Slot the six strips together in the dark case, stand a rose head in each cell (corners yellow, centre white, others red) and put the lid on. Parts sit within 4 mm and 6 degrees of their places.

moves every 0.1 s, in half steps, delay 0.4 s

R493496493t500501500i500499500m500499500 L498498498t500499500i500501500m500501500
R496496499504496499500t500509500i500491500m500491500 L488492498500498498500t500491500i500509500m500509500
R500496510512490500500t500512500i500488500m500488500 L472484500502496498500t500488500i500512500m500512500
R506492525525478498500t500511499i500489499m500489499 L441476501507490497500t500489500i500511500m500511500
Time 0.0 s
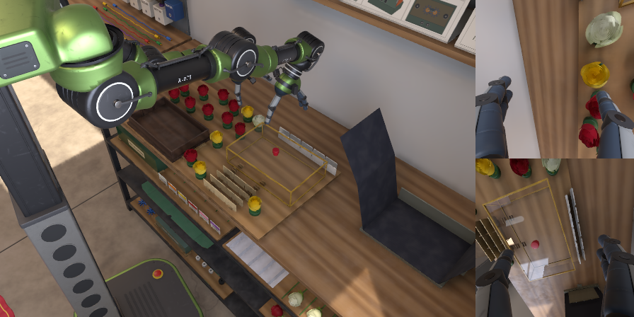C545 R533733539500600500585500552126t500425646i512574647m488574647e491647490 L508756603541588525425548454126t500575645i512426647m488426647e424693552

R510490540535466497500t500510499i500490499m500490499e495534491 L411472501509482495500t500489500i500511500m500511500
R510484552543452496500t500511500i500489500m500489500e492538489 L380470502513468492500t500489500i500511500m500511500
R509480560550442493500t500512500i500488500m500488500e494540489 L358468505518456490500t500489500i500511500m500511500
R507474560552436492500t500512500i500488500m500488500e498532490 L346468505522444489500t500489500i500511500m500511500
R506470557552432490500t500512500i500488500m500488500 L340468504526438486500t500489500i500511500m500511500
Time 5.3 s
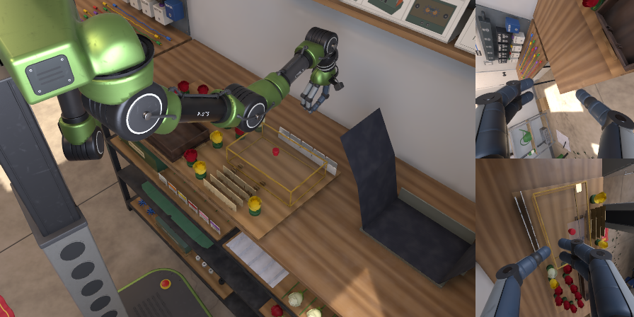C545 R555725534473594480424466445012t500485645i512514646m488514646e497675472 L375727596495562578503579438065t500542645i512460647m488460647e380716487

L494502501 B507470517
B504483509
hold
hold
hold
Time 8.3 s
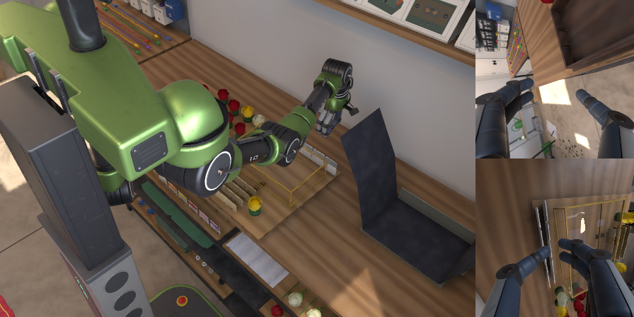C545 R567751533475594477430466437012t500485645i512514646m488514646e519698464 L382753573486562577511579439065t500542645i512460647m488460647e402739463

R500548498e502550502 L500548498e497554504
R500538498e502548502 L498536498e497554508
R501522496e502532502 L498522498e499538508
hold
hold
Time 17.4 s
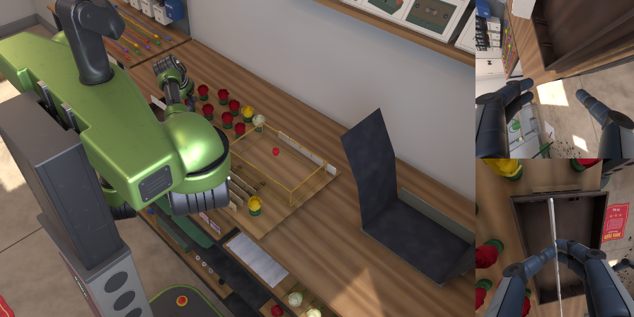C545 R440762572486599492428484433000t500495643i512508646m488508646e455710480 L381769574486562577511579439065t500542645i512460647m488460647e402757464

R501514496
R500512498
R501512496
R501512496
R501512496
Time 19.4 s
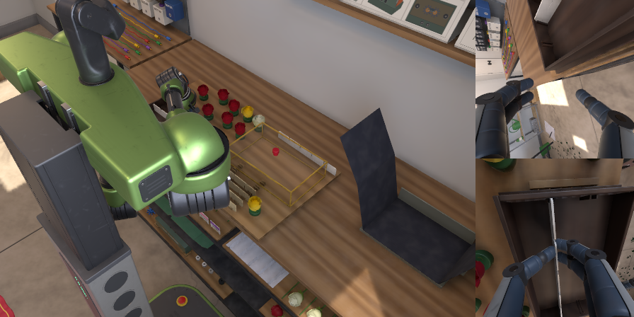C545 R440774571486599492428484433000t500495644i512508646m488507646e455710480 L381769574486562577511579439065t500542645i512460647m488460647e402757464

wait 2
Rt500514493i500484492m500484492
Rt500501499i500498499m500498499
Rt500499500i500501500m500501500
Rt500498500i500502500m500502500
Rt500497500i500503500m500503500
Rt500497500i500503500m500503500
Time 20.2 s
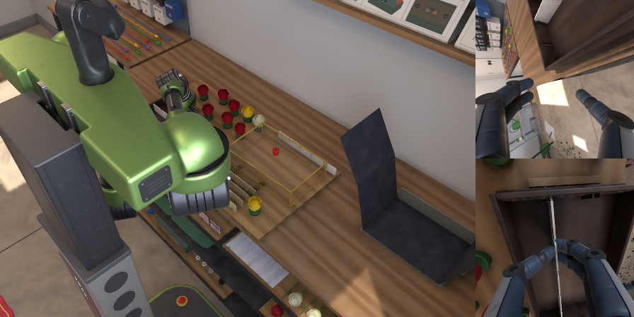C545 R440775572486599492428484433000t500494644i512508646m488507646e455709480 L381769573486562577511579439065t500542645i512460647m488460647e402757464

Rt500497500
Rt500496501i500502500m500502500
Rt500496501m500502500
Ri500501500 L501498496
Rt500498501i500501500
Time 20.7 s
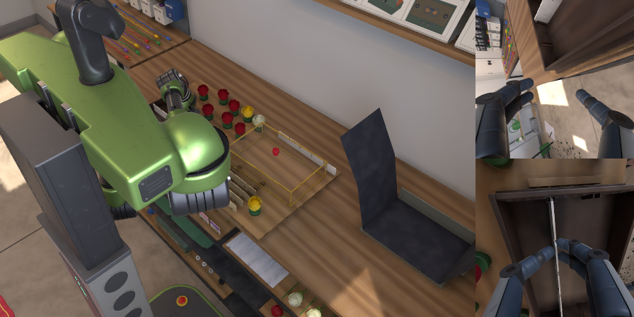C545 R440775572486599492428484433004t500491644i512511646m488511646e455709480 L381769574486562577511579439065t500542645i512460647m488460647e402757464

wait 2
R501496496t500499500
R501486496
R501466496
R507442495
R522424489
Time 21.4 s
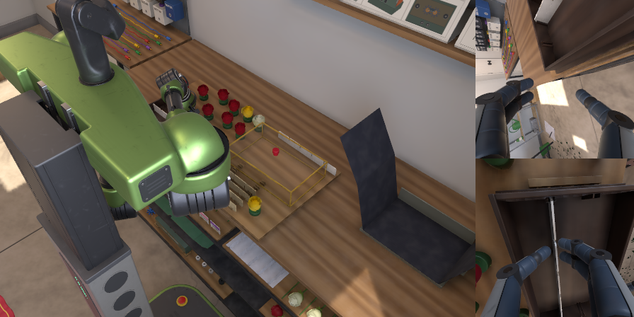C545 R440775572486599492428484433011t500485646i512514646m488514646e455709480 L382769573486562577511579439065t500542645i512460647m488460647e402757464

R549420481
R586432468498500502500
R617454459495500503500
R639476452493500505500
R649490449493500505500
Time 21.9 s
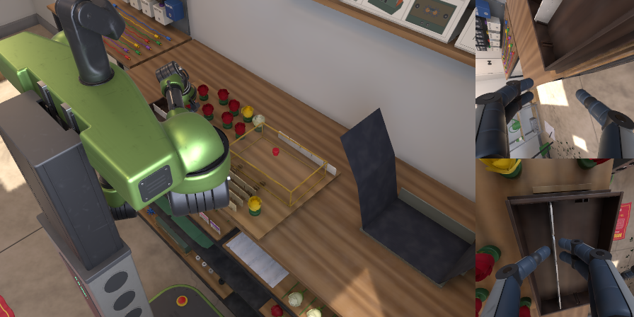C545 R442766571486599492428484433012t500484645i512514646m488514646e455711479 L381769573486562577511579439065t500542645i512460647m488460647e402757464

R653496448491500505500
R653498448491500505500
R653498448491500507500
R654500446491502507500
R653500448493502507500
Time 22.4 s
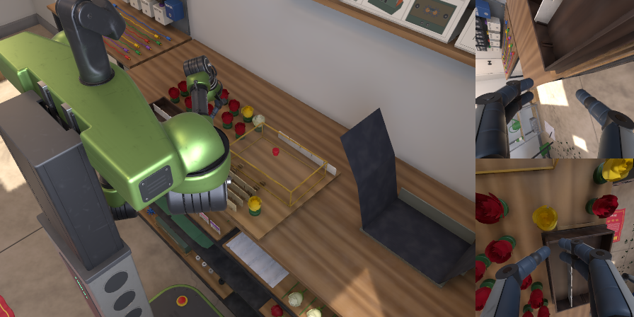C545 R468758562483598489428480433012t500484645i512514646m488514646e467722474 L382769573486562577511579439065t500542645i512460647m488460647e402757464

R651500448493500507500
R653498448491500505500
R654498446491500505500
R653498448491500505500
R653500448493500505500
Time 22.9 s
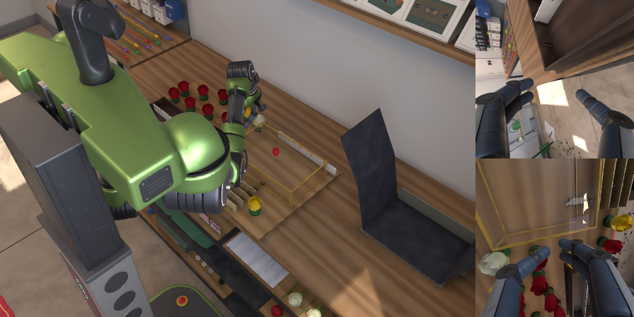C545 R500759552478596483429473435012t500484645i512514646m488514646e484727469 L382769573486562577511579439065t500542645i512460647m488460647e402757464

R653500448493500505500
R651502448493502505500
R649510448
R635524451495500503500
R609546460
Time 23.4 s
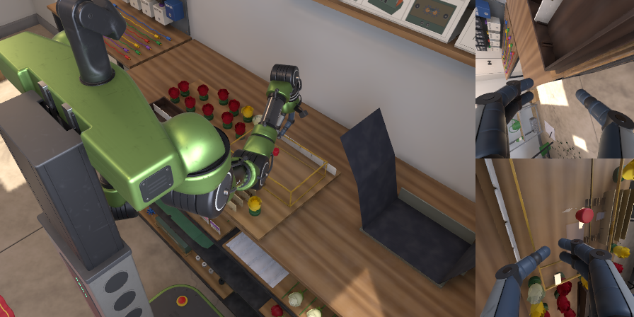C545 R532759541474594478430466437012t500484645i512514646m488514646e500726466 L382769573486562577511579439065t500542645i512460647m488460647e402757464

R577556471
R543558482500500500500
R520542491
R505524497
hold
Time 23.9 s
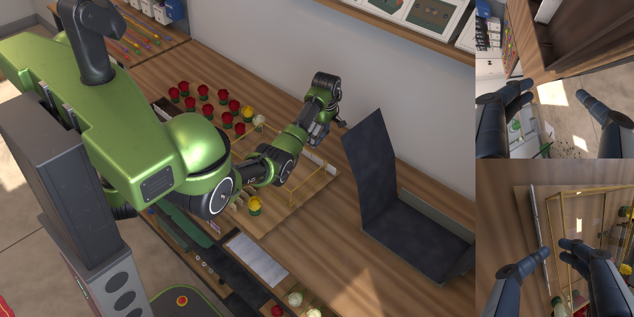C545 R560764531471592474431461439012t500484645i512514646m488514646e516719464 L382769573486562577511579439065t500542645i512460647m488460647e402757464

hold
hold
hold
R496508497
R496516499
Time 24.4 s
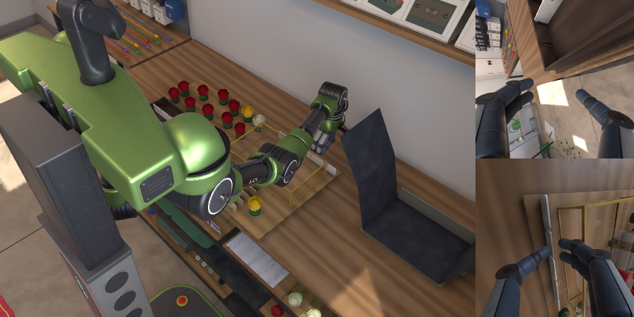C545 R564771530471592474431461439012t500484645i512514646m488514646e519717463 L382769573486562577511579439065t500542645i512460647m488460647e402757464

R496528499
R496532497
R498528498
R498520498
hold
hold
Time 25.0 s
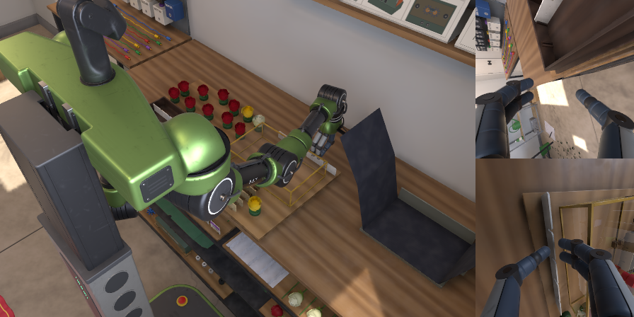C545 R564774530471592474431461439012t500484645i512514646m488514646e518718463 L382769573486562577511579439065t500542645i512460647m488460647e402757464

hold
Rt500504500i500496500m500497500
Rt500505500i500495500m500496500
Rt500505500m500496500
Rt500505500i500495500m500496500
Rt500505500i500495500m500496500
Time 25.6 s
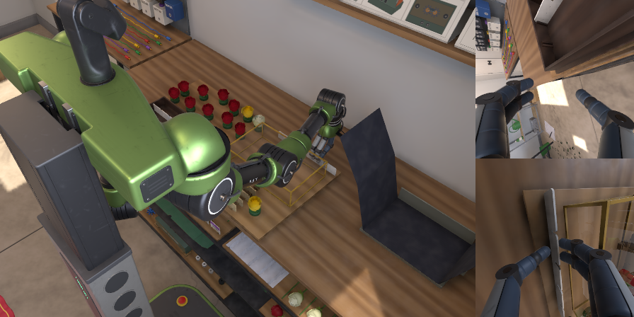C545 R564778530471592474431461439012t500485645i512514646m488514646e518718463 L382769573486562577511579439065t500542645i512460647m488460647e402757464

Rt500505500i500495500m500496500
Rt500500499i500500499m500498500
Rt500513493i500490495m500491496
Rt500524485i500480489m500482490
Rt500532478i500474485m500476485
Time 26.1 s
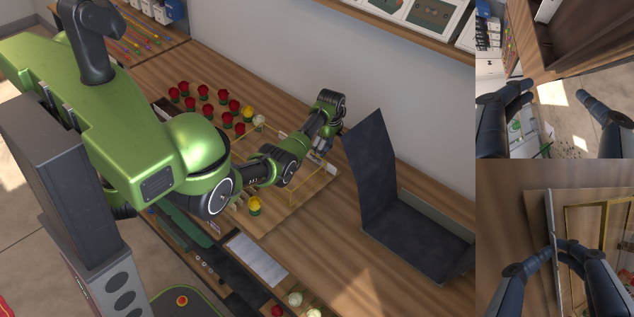C545 R564778530471592474431461439000t500491646i512508647m488509647e518718463 L382769573486562577511579439065t500542645i512460647m488460647e402757464

Rt500530480
Rm500477487
hold
R499492496
R499488496
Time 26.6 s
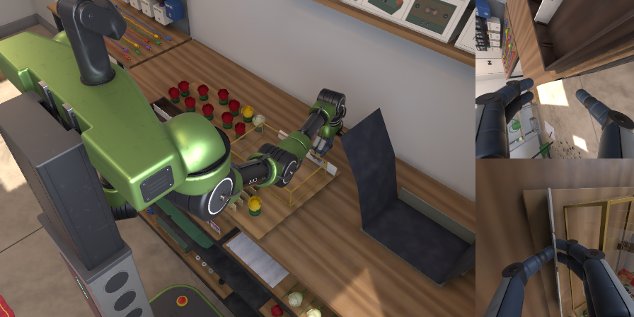C545 R564778530471592474431461439000t500494644i512507646m488507646e518718463 L382769573486562577511579439065t500542645i512460647m488460647e402757464

R499478496
R500470498
R500456498
R498446498
R494424499
R484408500
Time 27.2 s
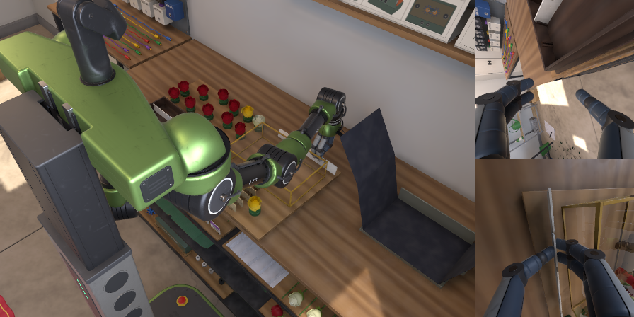C545 R564776530471592474431461439000t500494644i512507646m488507646e518718463 L382769573486562577511579439065t500542645i512460647m488460647e402757464

R459404506500500498500
R426416509502500498500
R388440516503500496500
R362462520505500497500
R345480523505500495500
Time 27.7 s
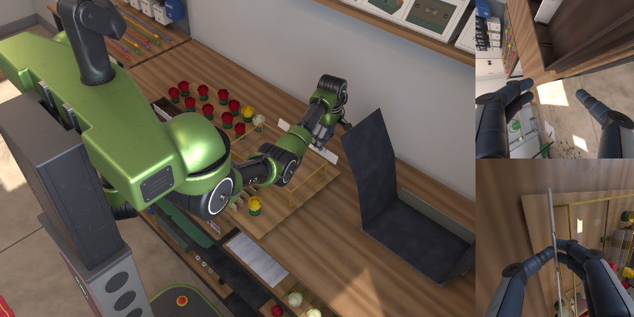C545 R563762530471592474431462439000t500494644i512507646m488507646e518718463 L382769573486562577511579439065t500542645i512460647m488460647e402757464

R339488522507500495500
R337490524507498493500t500528481m500476486
R339492522507498493500
R339492524507498493500
R339492522507500493500
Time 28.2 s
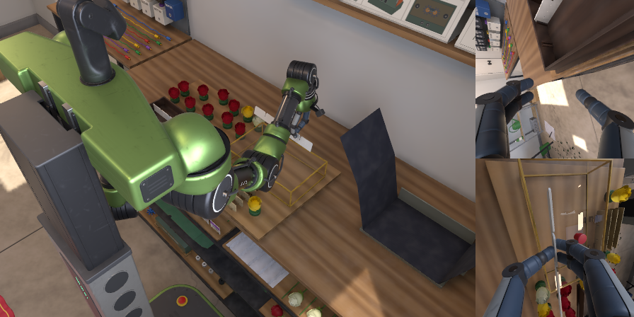C545 R537751535475594478430466437000t500494644i512507646m488507646e506725464 L382769573486562577511579439065t500542645i512460647m488460647e402757464

R339492522509500493500
R339492522509500493500
R339492522507500493500
R339492522507500493500
R341500523507500495500
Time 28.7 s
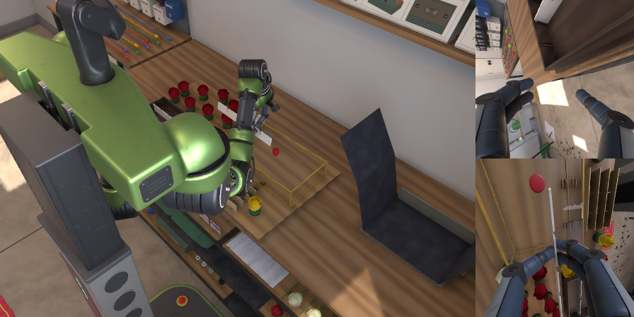C545 R503750541481597483429474435000t500494644i512507646m488507646e488731464 L382769573486562577511579439065t500542645i512460647m488460647e402757464

R349510522507500495500
R374530518
R403548512
R443556506
R469552501502498500500t500528482i500474485
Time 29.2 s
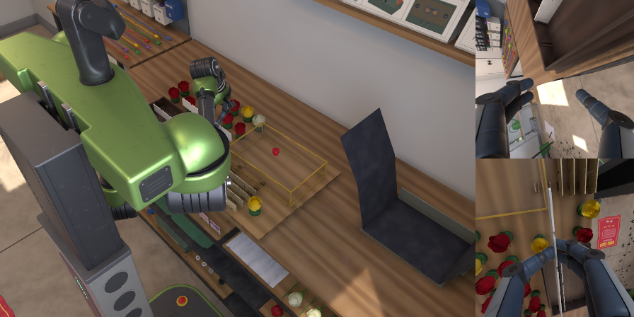C545 R470749547486598488427481434000t500494644i512507646m488507646e471732465 L382769573486562577511579439065t500542645i512460647m488460647e402757464

R490532499
R496514497
hold
hold
hold
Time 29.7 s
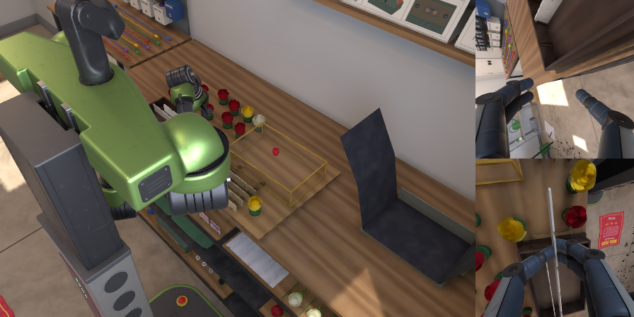C545 R454759549487599489427483433000t500494644i512507646m488507646e462732464 L382769573486562577511579439065t500542645i512460647m488460647e402757464

R500496498 L500494498
R500488498e500488500 L500486498e500488502
R501474496e500474500 L500472498e500474502
R501458496e500458500 L500458498e500458500
R501444496e500448502 L499444496e499450504
R501432496e499442506 L499432496e499448508
R500434498e499442504 L499434496e499448508
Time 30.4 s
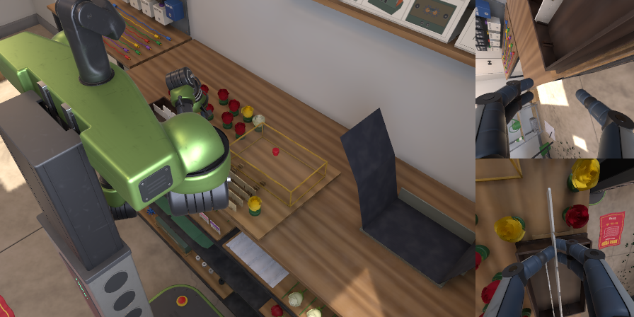C545 R453760550487599490428484433000t500494644i512507646m488507646e462732464 L382768573486562577511579439065t500542645i512460647m488460647e402757464

R500440498e499444504 L500440498e499448506
R500444498e500446502 L500444498e500448502
R498448498e500446500 L500448498e500448500
R499446496t500527483e500446500 L500448498e500448500
R499446496e500446500 L500446498e500448500
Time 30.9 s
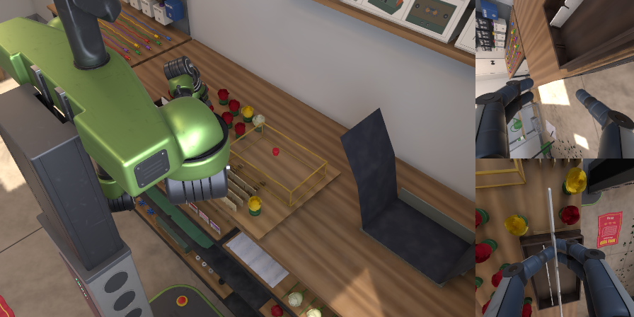C545 R454748549487599490428484433000t500494644i512507646m488507646e462722464 L381757573486562577511579439065t500542645i512460647m488460647e402747465

R501446496e500446502 L501444496e500446502
R500446498e500446502 L501446496e500446500
R500446498e500446502 L501446496e500448502
R500448498e500448502 L500448498e500448500
R501446496e500446502 L500446498e500448502
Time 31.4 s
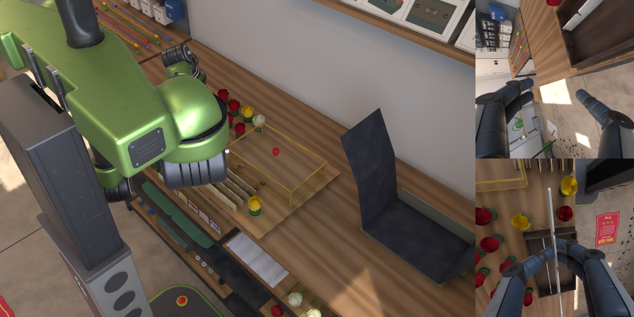C545 R453737549487599490428484433000t500494644i512507646m488507646e462711464 L382746574486562577511579439065t500542645i512460647m488460647e402736465

R501446496e500446500 L498446498e500446502
R501450496e500446500 L499450496e500446498
R499460496e500452498 L499460496e501448494
R499476496e500466498 L501476496e501464494
hold
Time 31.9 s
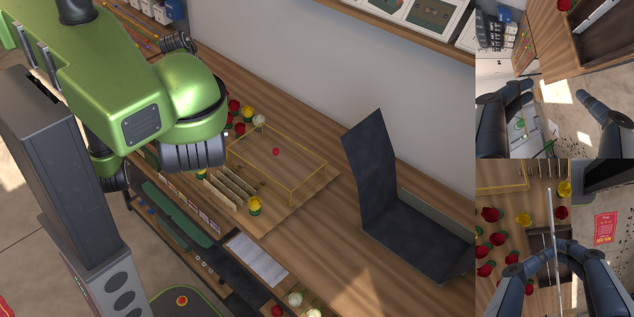C545 R454726550487599490428484433000t500494644i512507646m488507646e462700464 L382735573486562577511579439065t500542645i512460647m488460647e402725465

Rm500475485
L500496498
R500496498
hold
hold
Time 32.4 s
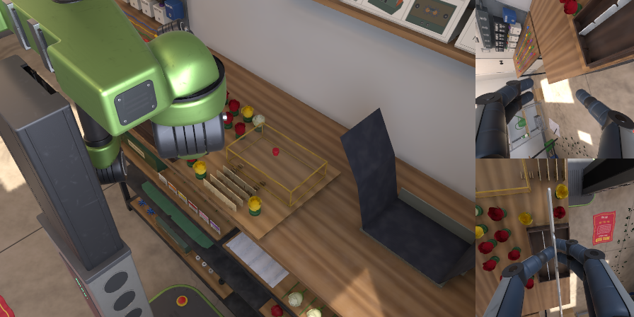C545 R453719549487599490428483433000t500494644i512507646m488507646e462691464 L382728573486562577511579439065t500542645i512460647m488460647e402716464

B500501500
B497509500
B493522499
B488535499
B485543499
B484547499
